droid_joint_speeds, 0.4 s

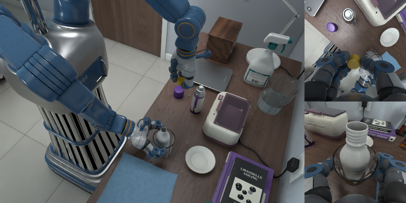R joints 15 73 1 109 -23 -62 66, 559 -105 872, 85 30 -42, 33 -94 0, 70, tips 0 -48 116, 16 46 117, -15 44 117. L joints -42 64 -49 79 28 56 136, 555 48 1046, 1 0 -100, 77 -64 0, 16, tips 0 20 115, 16 -18 117, -16 -19 118. Torso joints 292. Camera 721 -500 1631, -28 56 -78, 88 47 1

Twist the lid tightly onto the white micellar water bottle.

[0.00, 0.00, 0.00, 0.00, 0.01, 0.00, 0.00, 0.31, 0.000, -0.038, 0.002, 0.000, 0.035, 0.003, -0.001, 0.035, 0.001, 0.00, 0.00, 0.00, 0.00, 0.00, 0.00, 0.00, 0.99, 0.000, 0.000, 0.000, 0.000, 0.000, 0.000, 0.000, 0.000, 0.000, 0.000]
